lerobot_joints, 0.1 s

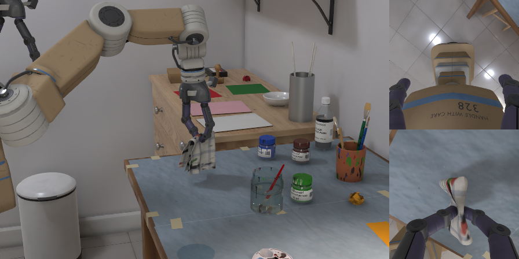R joints 124 -2 126 55 74 41 -39, 527 -386 879, 7 -3 -100, -21 -98 2, 0, tips 0 -2 145, 0 15 146. L joints 154 -17 -129 56 81 105 42, 283 -24 1089, 0 0 -100, 0 -100 0, 126, tips 0 75 146, 0 -74 147. Torso joints 337. Camera -699 -1101 1359, 82 48 -31, 50 -86 -1
{"right_j1.pos": 123.7, "right_j2.pos": -2.1, "right_j3.pos": 125.7, "right_j4.pos": 54.8, "right_j5.pos": 74.4, "right_j6.pos": 40.9, "right_j7.pos": -39.1, "right_grip.pos": 0, "right_thumb_x.pos": 0.0, "right_thumb_y.pos": -2.1, "right_thumb_z.pos": 145.1, "right_index_x.pos": 0.0, "right_index_y.pos": 14.9, "right_index_z.pos": 145.8, "left_j1.pos": 153.9, "left_j2.pos": -16.6, "left_j3.pos": -129.1, "left_j4.pos": 55.6, "left_j5.pos": 81.1, "left_j6.pos": 104.5, "left_j7.pos": 42.2, "left_grip.pos": 100, "left_thumb_x.pos": 0.0, "left_thumb_y.pos": 74.6, "left_thumb_z.pos": 146.0, "left_index_x.pos": 0.0, "left_index_y.pos": -74.1, "left_index_z.pos": 146.5, "t1.pos": 336.7}

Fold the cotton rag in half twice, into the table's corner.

{"right_j1.pos": 122.3, "right_j2.pos": -1.7, "right_j3.pos": 122.2, "right_j4.pos": 55.1, "right_j5.pos": 73.5, "right_j6.pos": 40.5, "right_j7.pos": -41.6, "right_grip.pos": 0, "right_thumb_x.pos": 0.0, "right_thumb_y.pos": 7.4, "right_thumb_z.pos": 140.1, "right_index_x.pos": 0.0, "right_index_y.pos": -0.5, "right_index_z.pos": 139.9, "left_j1.pos": 153.9, "left_j2.pos": -16.6, "left_j3.pos": -129.1, "left_j4.pos": 55.6, "left_j5.pos": 81.0, "left_j6.pos": 104.5, "left_j7.pos": 42.2, "left_grip.pos": 100, "left_thumb_x.pos": 0.0, "left_thumb_y.pos": 74.6, "left_thumb_z.pos": 146.0, "left_index_x.pos": 0.0, "left_index_y.pos": -74.1, "left_index_z.pos": 146.5, "t1.pos": 336.7}
